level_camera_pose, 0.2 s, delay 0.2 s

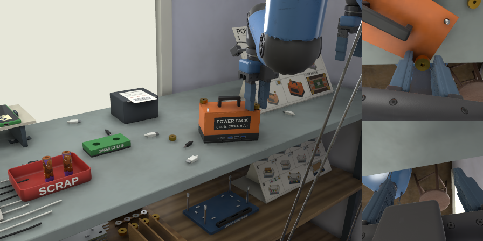R 541 228 1189, 0 100 0, 80 0 60, 94. L 201 315 942, 0 100 0, 91 0 42, 31. Base. Camera 417, 0 36 93, 100 0 0
R635557547500600500580500560094 L550579486500600500591500542031 B500500500

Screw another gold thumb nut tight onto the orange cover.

L550579485500600500521500598031
